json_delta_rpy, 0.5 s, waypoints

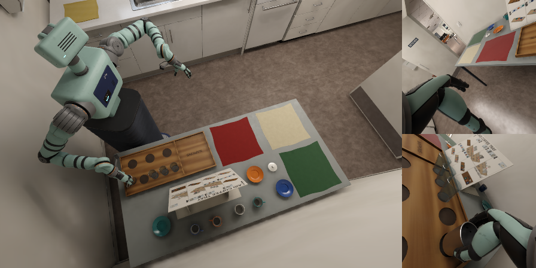R 187 -408 920, 0 0 -100, 90 -44 0, 44, tips 13 10 104, 18 67 105, 3 67 105. L 396 287 1103, 0 0 -100, -100 0 0, 81, tips 13 10 103, 18 -89 104, 3 -89 105. Base. Camera 681 -514 2066, -8 39 -92, 98 17 -2

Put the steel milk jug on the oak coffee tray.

{"right": {"position": {"x": 0.7, "y": -0.5, "z": -3.8}, "grip": 0.37, "thumb": {"thumb_x": 1.0, "thumb_y": 17.6, "thumb_z": -2.8}, "index": {"index_x": -0.5, "index_y": -11.5, "index_z": -1.1}, "middle": {"middle_x": 0.3, "middle_y": -6.2, "middle_z": -1.2}}, "left": {"position": {"x": 0.1, "y": -0.1, "z": 0.0}}, "base": {"forward": 0.0, "left": -0.1, "turn_left": 0.0}}
